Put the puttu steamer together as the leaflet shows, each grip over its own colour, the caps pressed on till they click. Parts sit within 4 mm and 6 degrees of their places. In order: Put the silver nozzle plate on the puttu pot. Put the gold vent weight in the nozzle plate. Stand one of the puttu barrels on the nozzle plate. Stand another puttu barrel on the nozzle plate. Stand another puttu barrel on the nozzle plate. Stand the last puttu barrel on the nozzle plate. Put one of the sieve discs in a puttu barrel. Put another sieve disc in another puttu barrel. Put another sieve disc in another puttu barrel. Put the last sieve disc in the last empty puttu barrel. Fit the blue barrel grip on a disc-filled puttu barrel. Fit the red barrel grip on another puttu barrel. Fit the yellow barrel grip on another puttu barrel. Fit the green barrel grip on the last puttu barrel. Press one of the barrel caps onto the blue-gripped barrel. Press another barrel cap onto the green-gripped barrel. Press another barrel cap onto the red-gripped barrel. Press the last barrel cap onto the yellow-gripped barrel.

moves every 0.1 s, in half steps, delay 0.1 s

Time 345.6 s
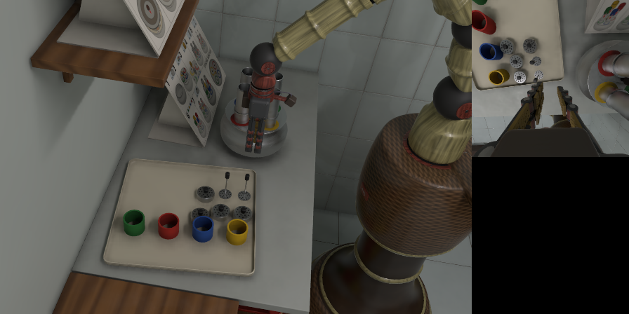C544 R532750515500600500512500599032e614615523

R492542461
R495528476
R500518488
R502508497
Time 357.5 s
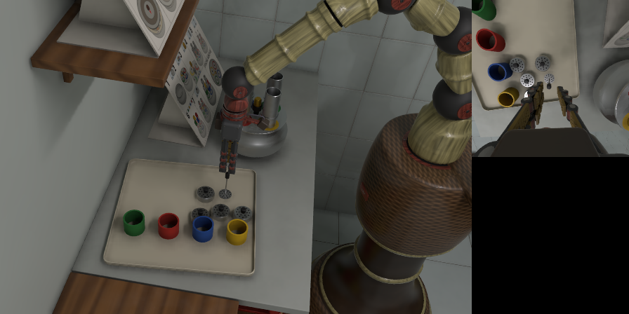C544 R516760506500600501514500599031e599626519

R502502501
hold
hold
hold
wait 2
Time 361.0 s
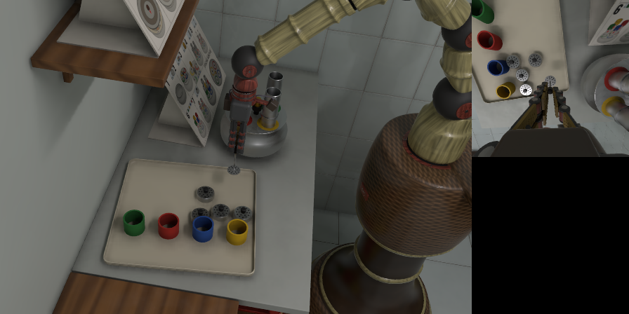C544 R520749514499600500516500599010e607619523

R533406556501504498500
R535406557501504498500
R535406557
R535406557501502498500
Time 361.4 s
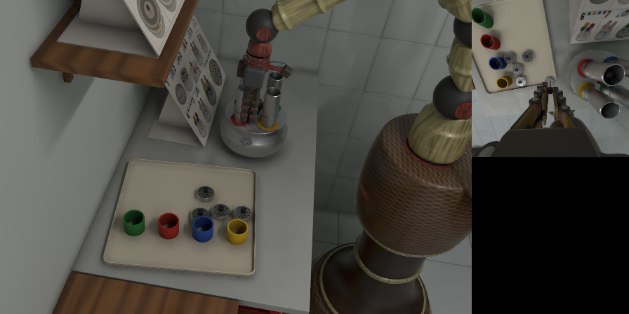C544 R528728527499600500518501598010e621609528

R535406557501504498500
R536408558
R537414560501504498500
R538428563
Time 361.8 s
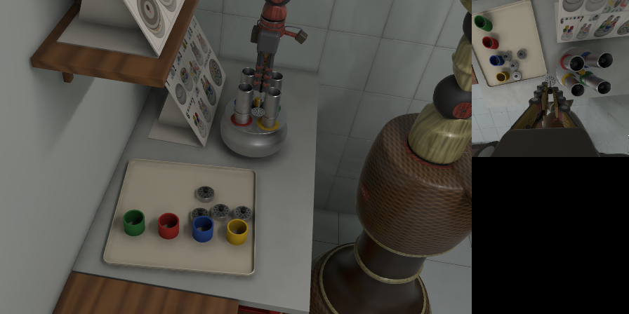C544 R535709539499600500520500598010e633602531

R538452563
R535474559500502500500
R534494554
R531506547
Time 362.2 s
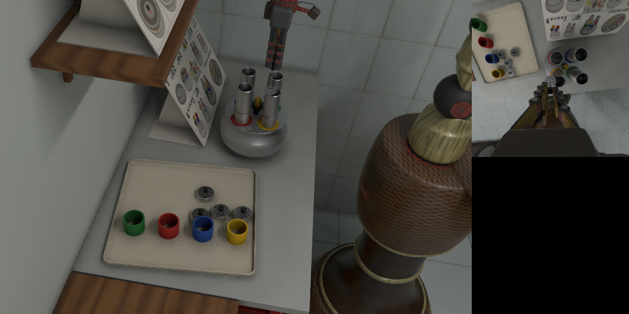C544 R543700551498600499522501598010e642599534

R522514531
R510514515
R504510505
hold
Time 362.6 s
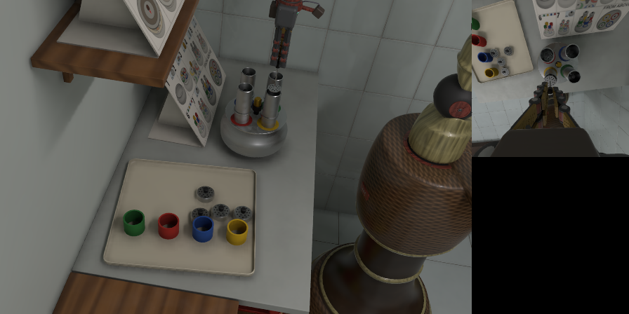C544 R546703557499600500522501598010e644599535

hold
hold
hold
hold
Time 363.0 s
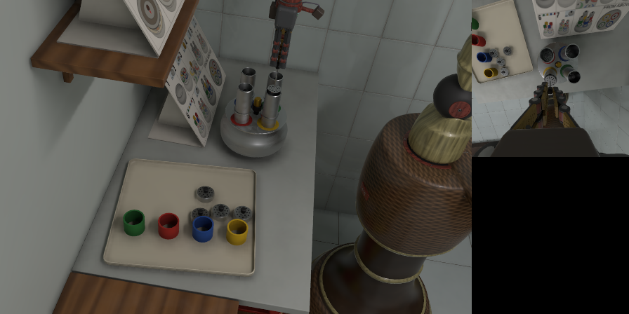C544 R546704557499600500522500598010e644599535

hold
hold
hold
R504498498
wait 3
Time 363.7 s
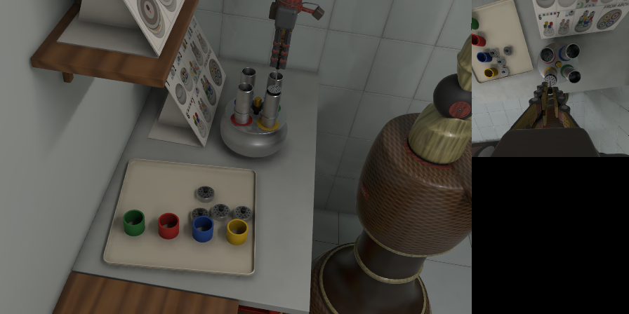C544 R546704557499600500522500598010e644599535

hold
R503496499
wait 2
R502500504
R501506505499500502500
R502510504
R503512502
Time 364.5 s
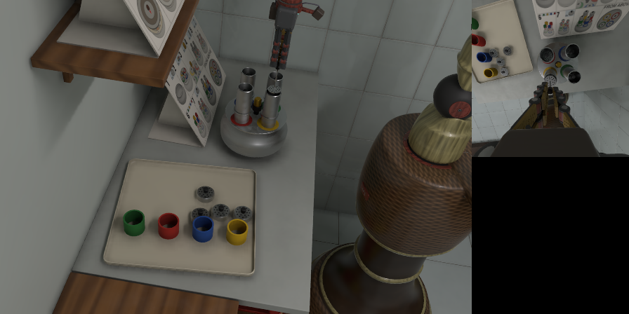C544 R546705557499600500522501598010e644599535

R503516499
R503524499
R503536499
R503546499
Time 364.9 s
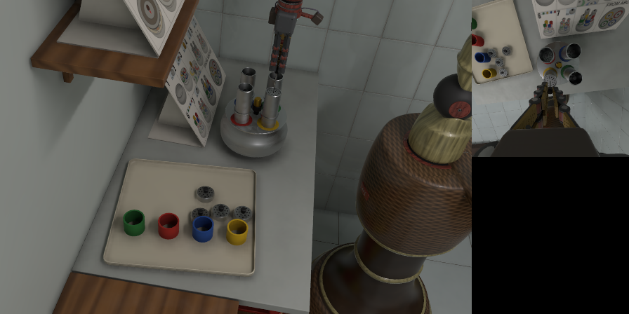C544 R546709557498600499522501597010e643600536

R503550499
R503550499
R503544499
R503536499
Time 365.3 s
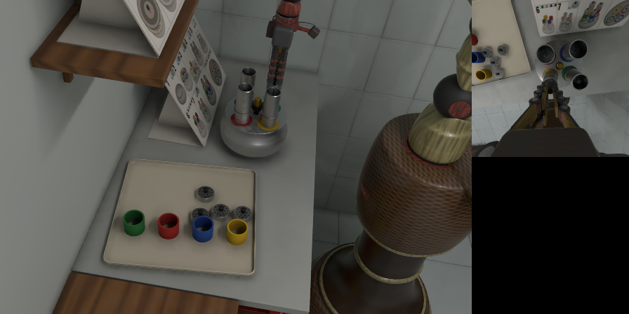C544 R546720557499600499522501597010e639602537

R504524500
R503514502
R502504501
hold
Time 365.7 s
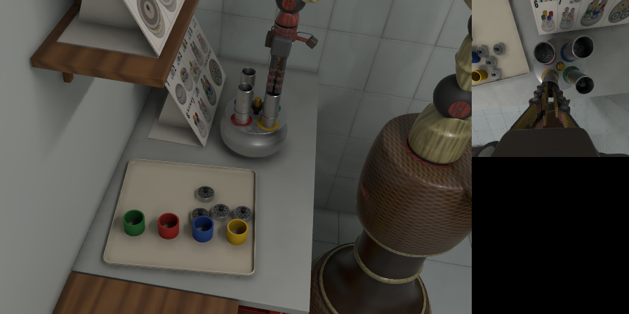C544 R546726558498600499522501598010e636603537

hold
hold
R503496499500500500511
hold
hold
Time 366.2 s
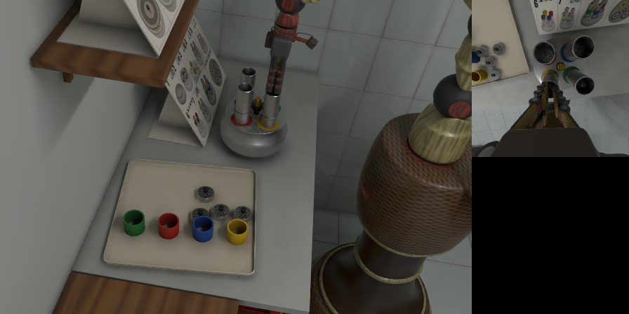C544 R546727558498600499522501598010e636603537

hold
hold
hold
hold
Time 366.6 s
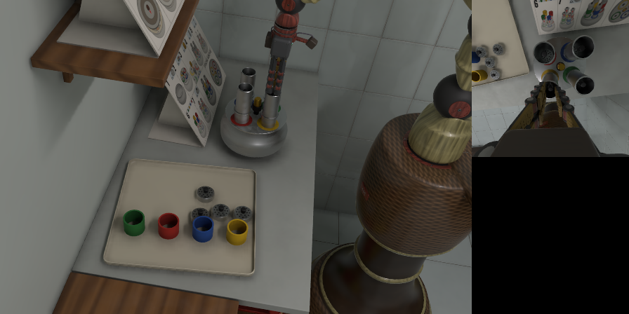C544 R546727558498600499522501598021e636603537

hold
R500486496
R497476489
R488476472503500499500
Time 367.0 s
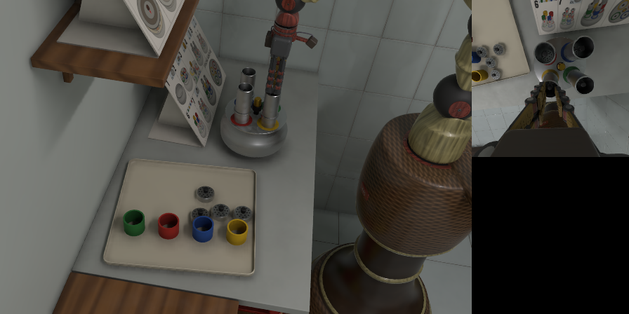C544 R546726557499600499522501597021e636603537

R481484457
R468494438
R462504425
R458518416
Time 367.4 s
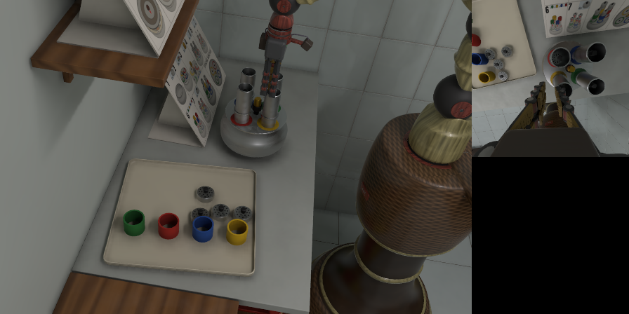C544 R540723547499600501522499597021e634603535

R457528413497502501540
R459538414497502501540
R461544415499500502540
R460550417499500502540
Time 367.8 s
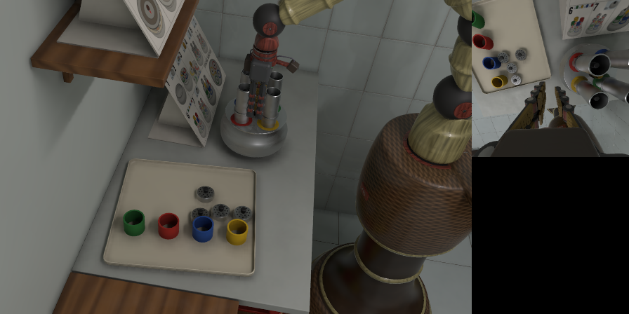C544 R531730528500600501523499597021e625607530

R461552418499500502540
R460554420497500501540
R460554420497502501540
R462554421499502502534
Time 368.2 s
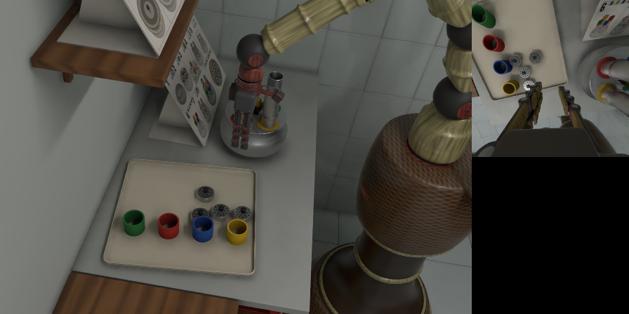C544 R523740513500600501523499597038e613614523

R462554421
R462554421
R461554423
R461554423
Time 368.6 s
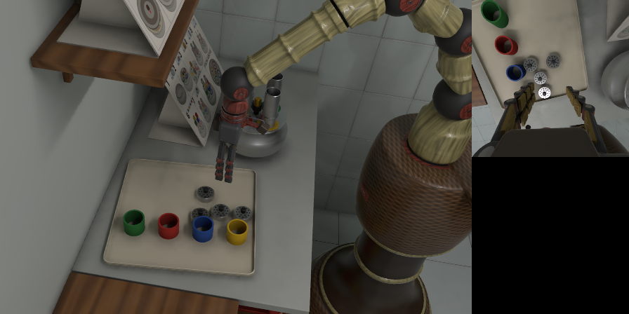C544 R515752495500600501524499597072e601624514

R461554423497502501500
R461552427
R465548432
R472540445
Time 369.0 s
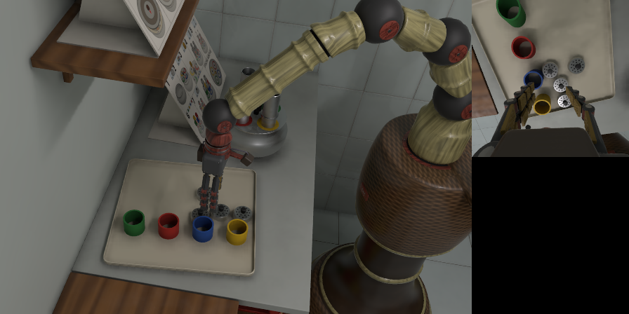C544 R505765476500600501525499597072e591637504

R479530456
R485520473
R493512484
R496506495
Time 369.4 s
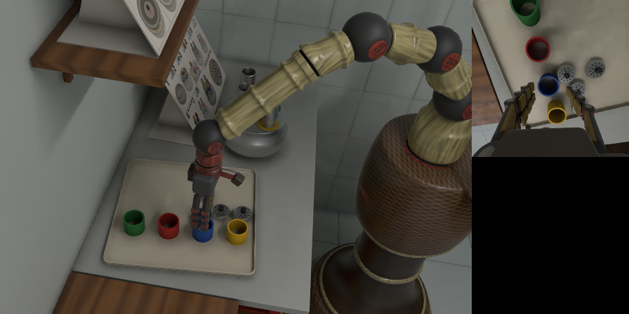C544 R501772467500600501525499597072e586645498

hold
hold
hold
hold
hold
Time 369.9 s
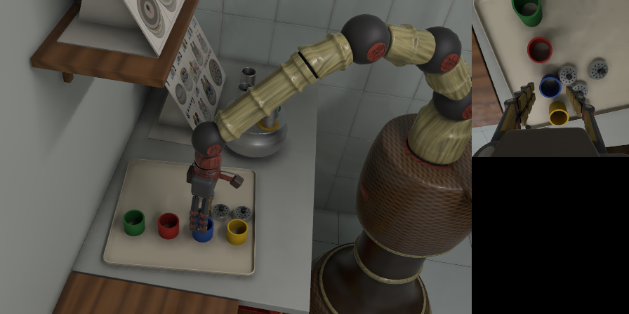C544 R500773467500600500525500597072e585646498

R504498505
hold
R502496504
hold
hold
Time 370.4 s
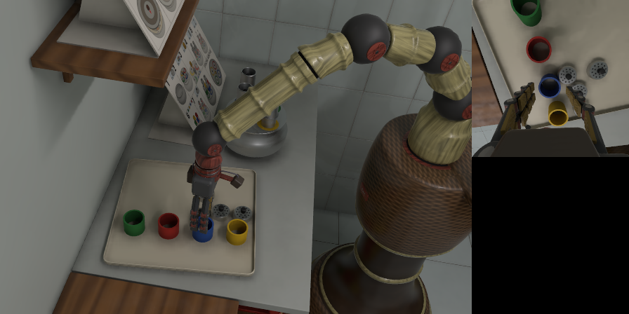C544 R500773467500600500525500597072e585646498

R502506501500500500497
R502514501
R503526502
R502530501499500502491
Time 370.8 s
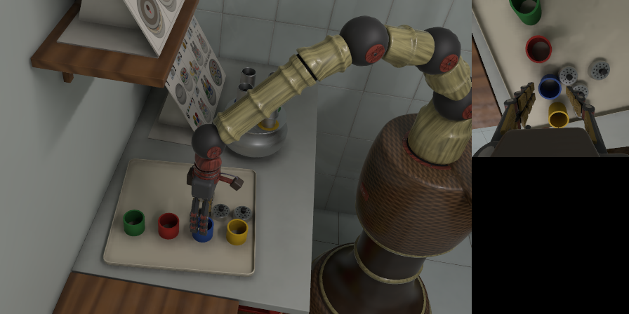C544 R500776467500600500525500597072e584648498

R502526501
R502516501
R502506504
R502500504
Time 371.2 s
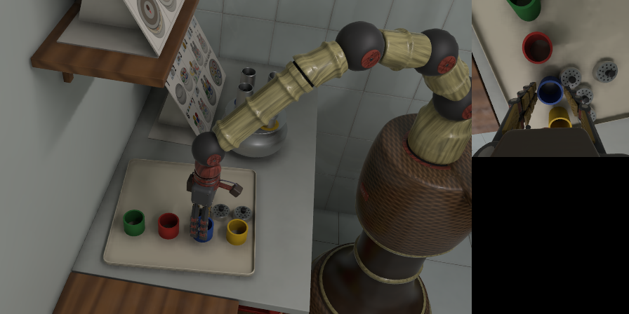C544 R501781467499600500525500597063e583651497

hold
R502496501500500500460
R502498501500500500460
R502498501500500500460
hold
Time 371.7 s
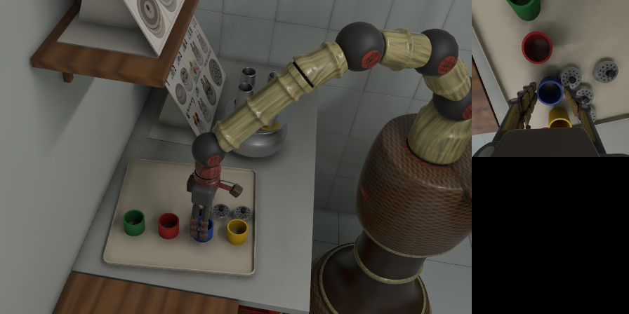C544 R501781467499600500525500597063e583651497

R502494504500500500460
R502494504499500502460
R501496503499500502490
R502496501500500500490
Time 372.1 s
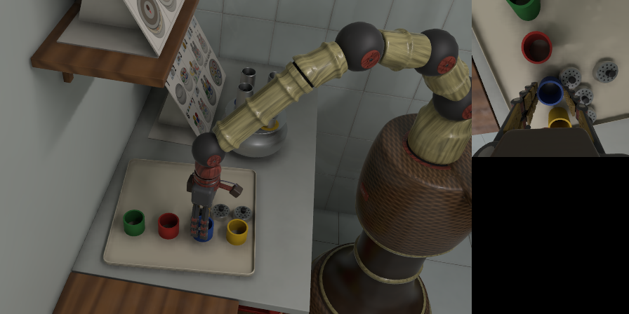C544 R500781467499600500525500597056e583651497

R503496502500500500490
hold
hold
hold
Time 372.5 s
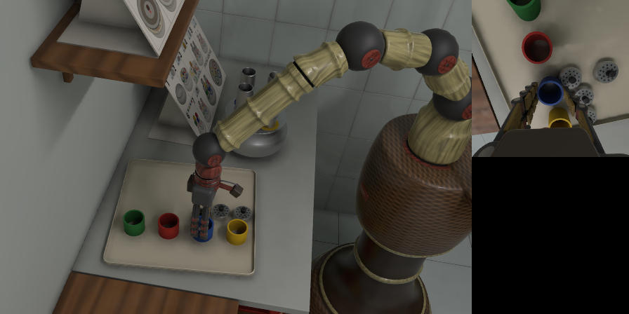C544 R501781467499600500525500597056e583650497

hold
R501482503
R501466503
R502444504
R506428510
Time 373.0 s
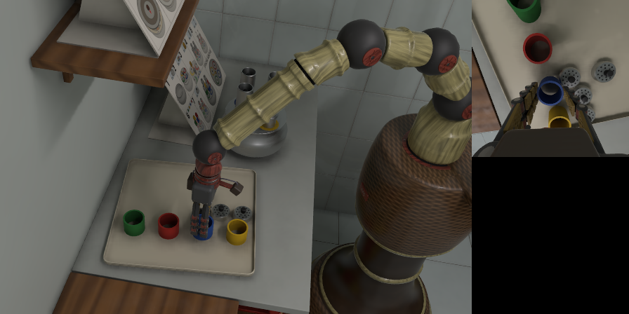C544 R500780467499600500525501597056e584649498

R507412525501502498500
R510408543501504498500
R514412561501506498500
R516418576500510500500
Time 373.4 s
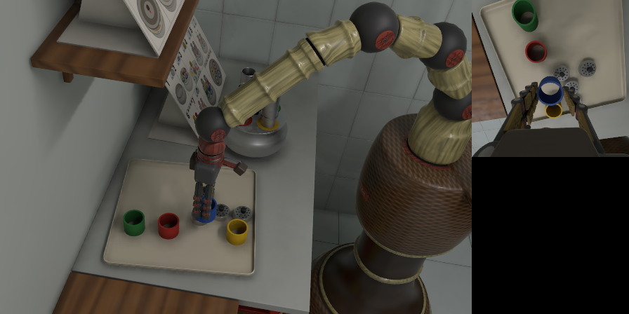C544 R502762472499600500526500597056e589639502

R519424587500514500500
R522430591501516498500
R523436594501516498500
R523438594501516498500
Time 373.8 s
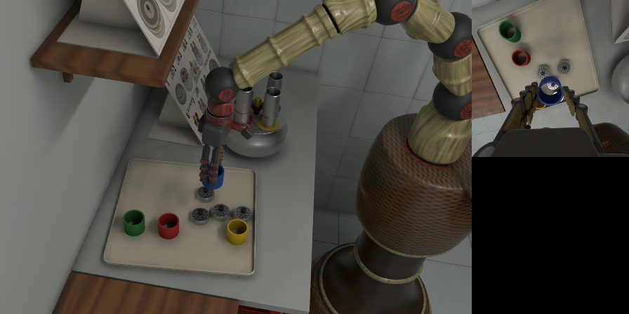C544 R505746489498600500535501594056e597627511

R522438595501516498500
R522436595501516498500
R522438595501516498500
R521440597500516500500
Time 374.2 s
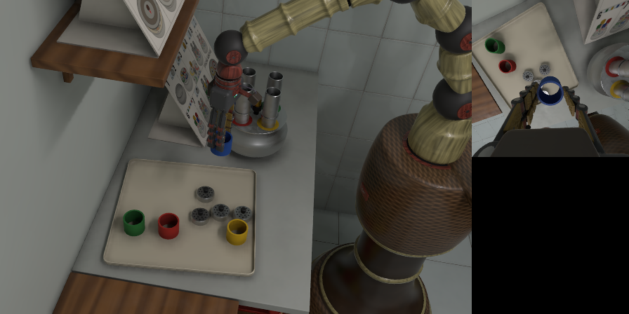C544 R510734508499600500545501589056e605618521

R524444599500516500500
R524446599501516498500
R525450602503516499500
R527456603503516499500
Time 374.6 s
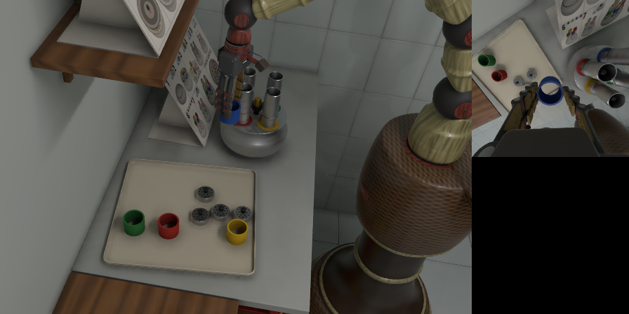C544 R513723526499600499554502584056e613612529

R528464604501514498500
R529472606500514500500
R531484607500516500500
R532492606503516499500
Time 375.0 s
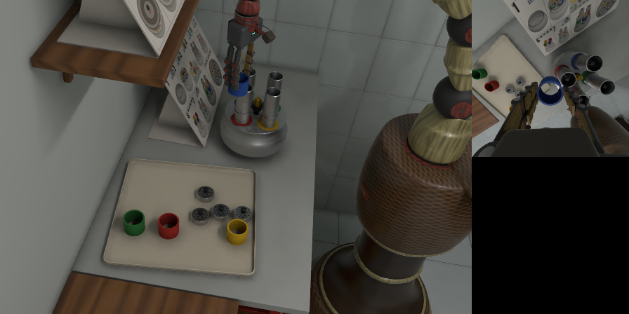C544 R519715551499600499564501577056e619609537

R530500600503512499500
R527506589503508499500
R526508572
R519506555502502501500
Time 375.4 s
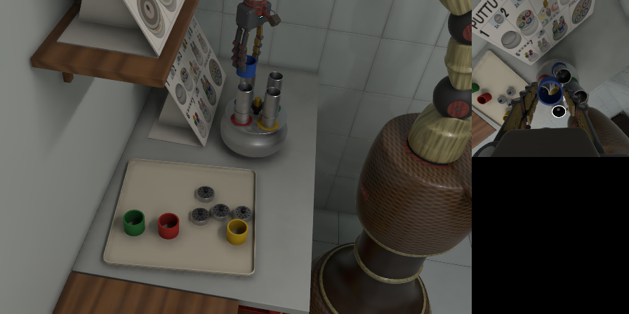C544 R525714570499600499571501571056e621609544

R513508533
R507510516
R504508505501500498500
hold
